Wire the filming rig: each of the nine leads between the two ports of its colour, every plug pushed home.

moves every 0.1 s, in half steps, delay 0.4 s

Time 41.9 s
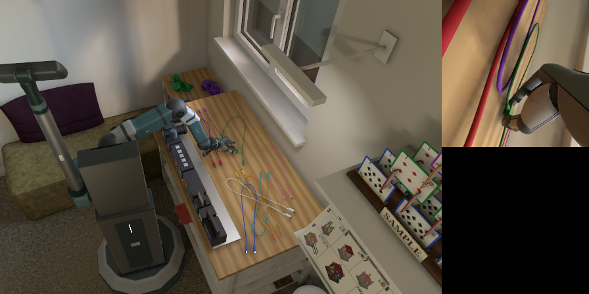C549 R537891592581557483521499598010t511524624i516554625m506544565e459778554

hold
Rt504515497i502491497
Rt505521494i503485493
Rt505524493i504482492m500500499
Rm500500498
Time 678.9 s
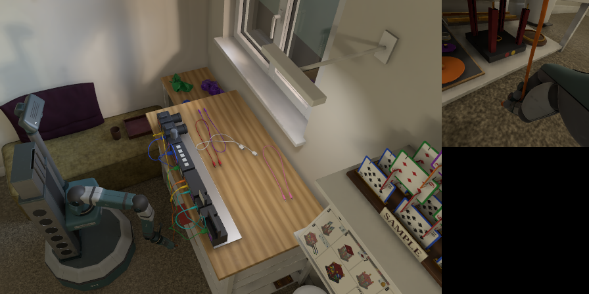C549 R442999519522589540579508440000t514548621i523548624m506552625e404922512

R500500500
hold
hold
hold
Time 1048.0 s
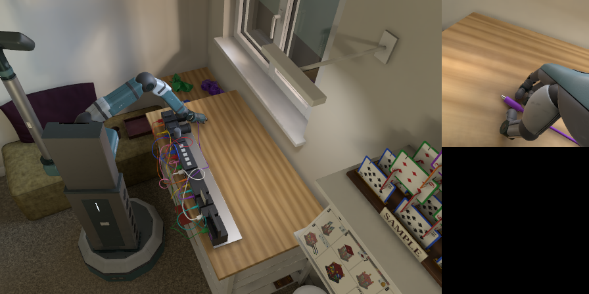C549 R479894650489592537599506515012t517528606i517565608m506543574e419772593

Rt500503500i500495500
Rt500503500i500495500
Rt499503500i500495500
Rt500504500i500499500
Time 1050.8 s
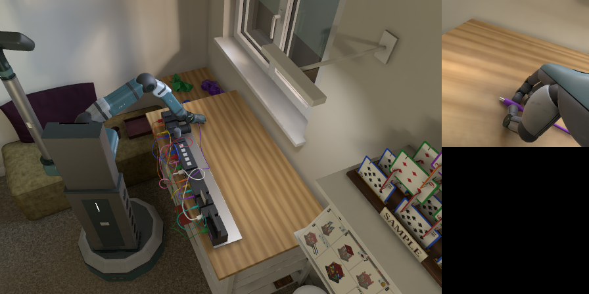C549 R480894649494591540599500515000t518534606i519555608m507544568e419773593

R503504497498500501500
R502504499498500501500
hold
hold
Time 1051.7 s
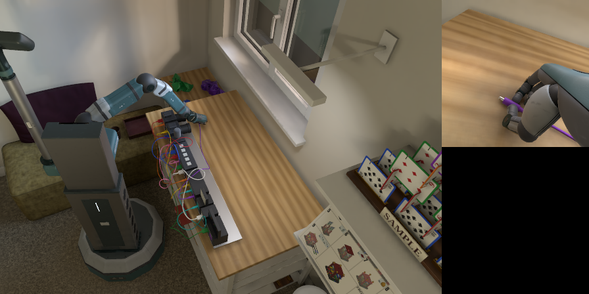C549 R481895648488592536599507514000t519534606i519554608m507544568e420772592

Rm500500497
R498502501
Rt502512494m500501498
R497502500
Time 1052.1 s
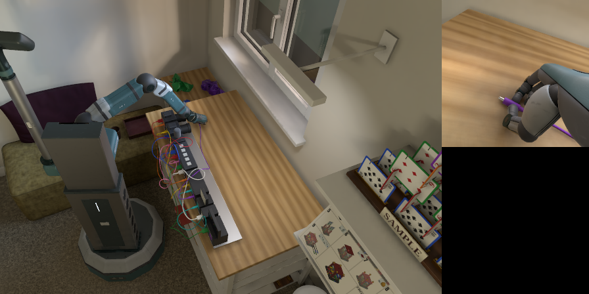C549 R481895648488592536599507514000t518535606i520555608m507544567e420773592

R497496500
R500486500
R503470500501502502500t501511495i502489494
R504454499504506505500t501507497i502493496m500501499
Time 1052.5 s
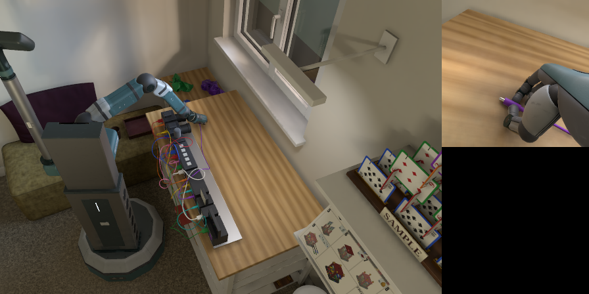C549 R481895648488592536599507514000t517535606i519554608m507544564e420772592

R512436495506518510500t501505497i501494496
R522422491510530518500
R531412486514538522500
R537402481515544524500
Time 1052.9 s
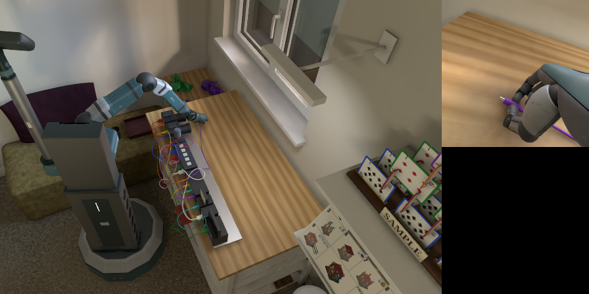C549 R481891648488592537599508513000t518535606i519554609m507545563e419770591

R543392476514544522500
R549388471513542521500t501506497
R550390469512538516500
R547398469510534515500t501507497i502493495
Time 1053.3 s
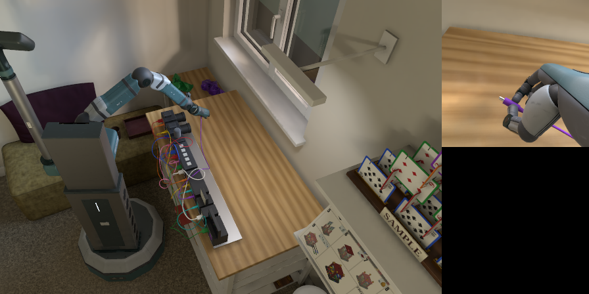C549 R486875646486587546598519494001t518534606i519554609m507546562e416759587

R537422475508526512500t500506498i501494496
R525448483504518507500
R512474492503508503500
hold
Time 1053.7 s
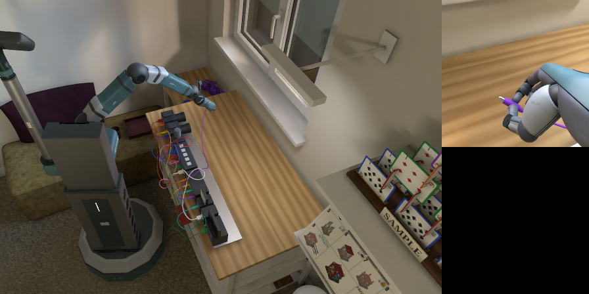C549 R496851641490580559588535467001t518534606i519554608m507546562e413748580

hold
hold
hold
hold
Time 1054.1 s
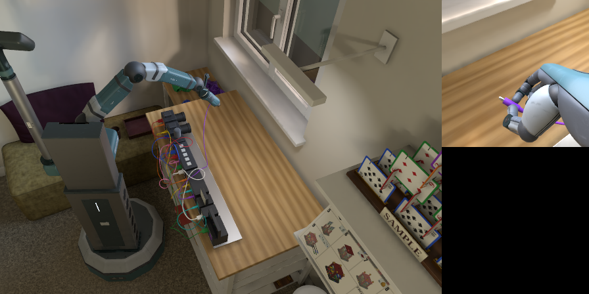C549 R501839638494577564580542457001t518534607i519554608m507546562e412745576

hold
hold
hold
hold
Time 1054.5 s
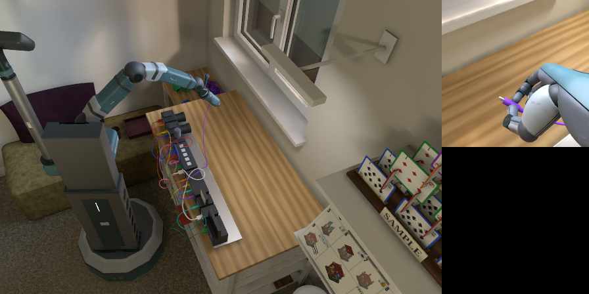C549 R501839638494577564580542457001t518534607i519555608m507546562e412745576

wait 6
B498500500
B492500502
B485500503
B477500504
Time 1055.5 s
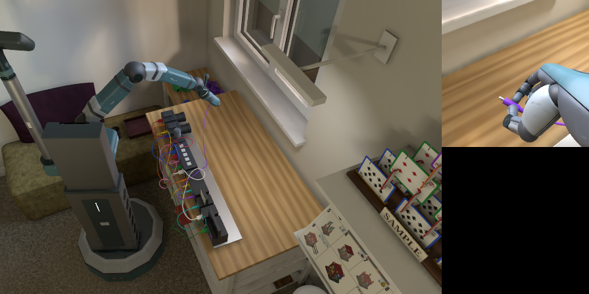C549 R501839638494577564580542457001t518534607i519555608m507546562e412745576

B470500505
B463500507
B457500508
B450500509
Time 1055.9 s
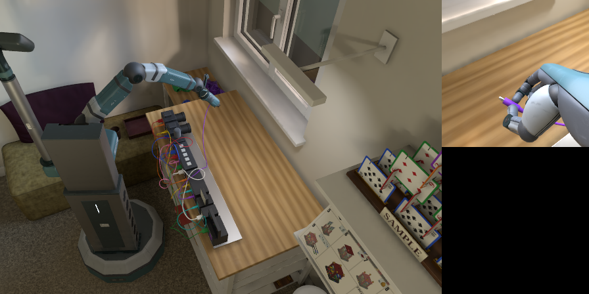C549 R501839636494577564580542457001t518534607i519555608m507546562e412745573

B445500511
B441499512
B436499513
B433499512
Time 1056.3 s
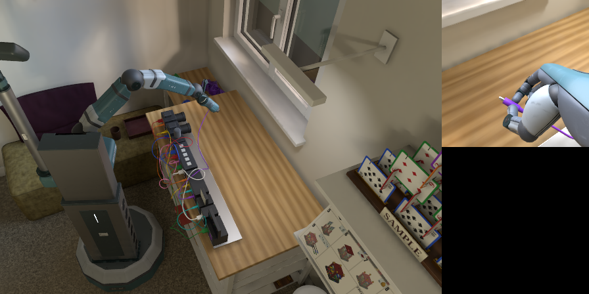C549 R500839623493577563581542459001t518534607i519555608m507546562e412745559

B431499513
B429499514
B428499513
B428499513
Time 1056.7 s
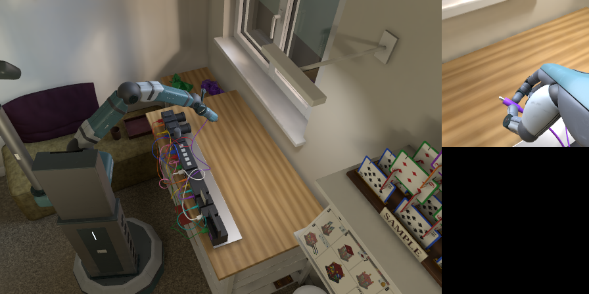C549 R498839603490577563583542462001t518534607i519555608m507546562e413745536

B429499514
B431499514
B433499513
B436499512
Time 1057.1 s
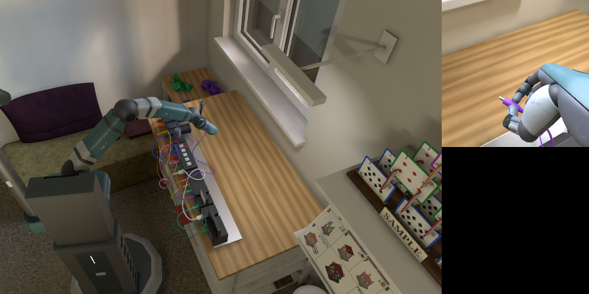C549 R497839578488577563584542465001t518534607i519555608m507546562e415745508

B439499511
B444499510
B450500509
B456500508
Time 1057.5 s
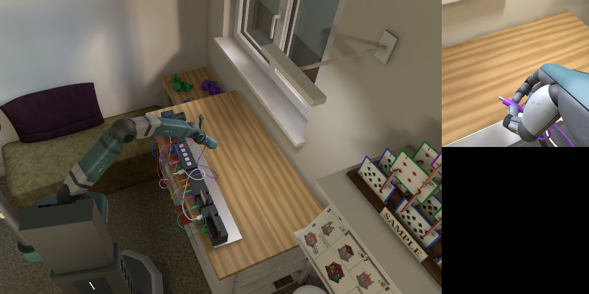C549 R497839553485577562585542469001t518534607i519555608m507546562e418745480

B463500508
B470500507
B476500505
B483500503
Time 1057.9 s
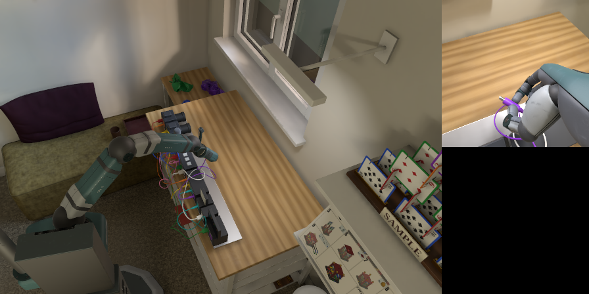C549 R498839536483577562586542471001t518534607i519555608m507546562e421745458

B492500502
hold
hold
hold
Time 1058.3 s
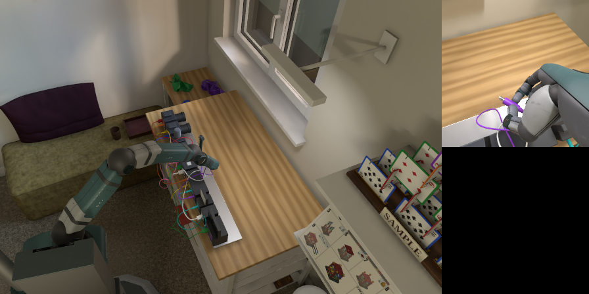C549 R499839522482577561587542473001t518534607i519555608m507546562e423745445

hold
hold
hold
hold
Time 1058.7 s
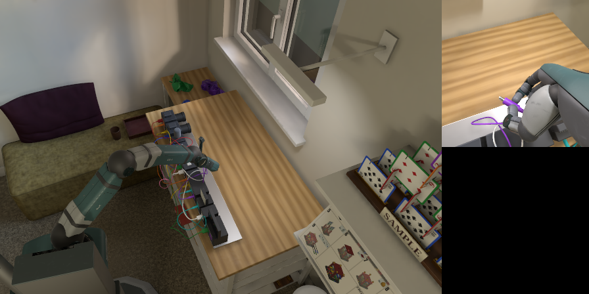C549 R499839521482577561587542473001t518534607i519555608m507546562e424745443

hold
hold
hold
R489500494501502502500
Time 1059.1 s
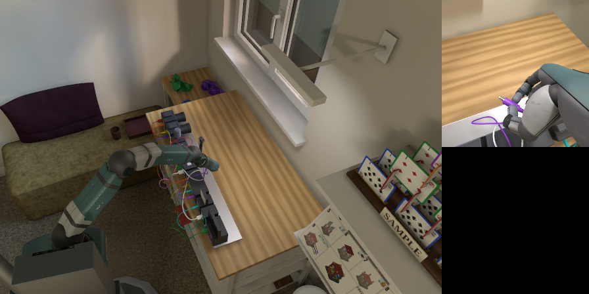C549 R499839521482577561587542473001t518534607i519555608m507546562e424745443

R477500486501504502500
R461500473501506504500
R444500464502508506500
R436500458502510506500t501507496
R432500456504510507500
R433500455502510509500t501508496i501492496
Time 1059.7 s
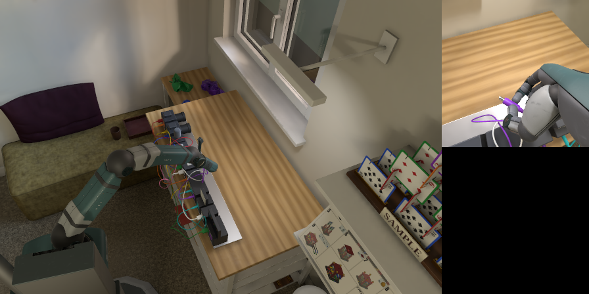C549 R497839520482576562586542472001t518534607i519555608m507546562e422743442

R438502454502510509500t501509496i502491495
R447506446502512509500t501510495i502490494
R454510439502516509500t501511494i502489493
R463512434502518509500t502512493i503488492
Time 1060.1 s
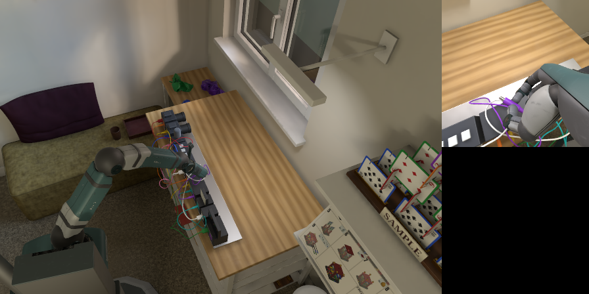C549 R486839512483574565583546468001t518535606i519555608m507546562e415734437

R469516429501520510500t502511494i502489493
R475518426499520508500t501509495i500490493
R482518428499520508500t501508496i502492495
R493520432498518507500t500505498i500494496
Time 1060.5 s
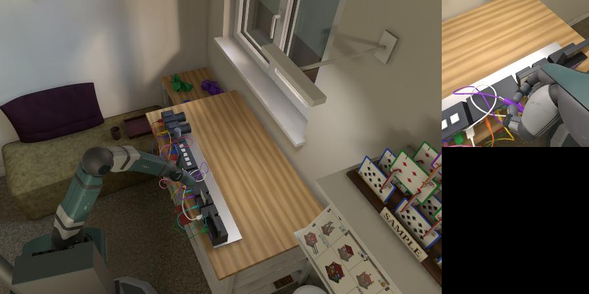C549 R472840499486572568576552461000t518535606i519555609m507546562e408727431

R506524434498516507500i496494496
R514526437497516505500
R517526437497516505500t501506497i501494497
R520526437497516505500
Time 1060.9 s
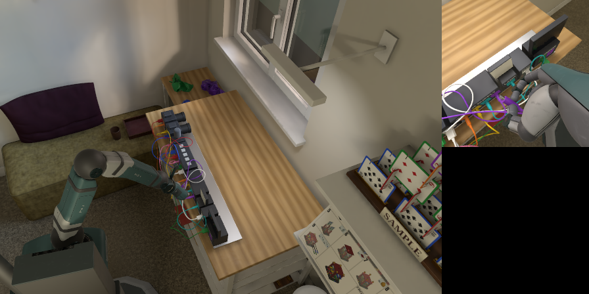C549 R467843484493570571566557450000t518535606i524554608m507546562e405723425

R521526436497516505500
R522526438497516505500
R522526440497516505500
R523528445497514505500
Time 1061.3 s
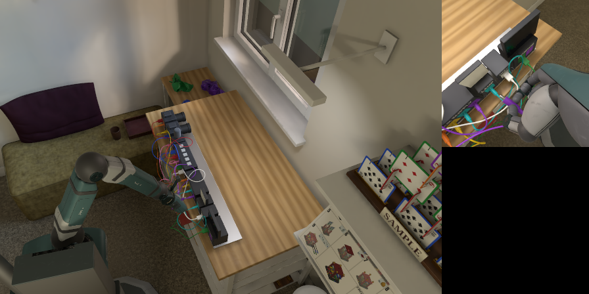C549 R469849470498571570556559442001t518534607i519554608m507546562e408723422

R526528451497512505500
R528528454498512504500
R530528455498512504500
R528528456498510504500
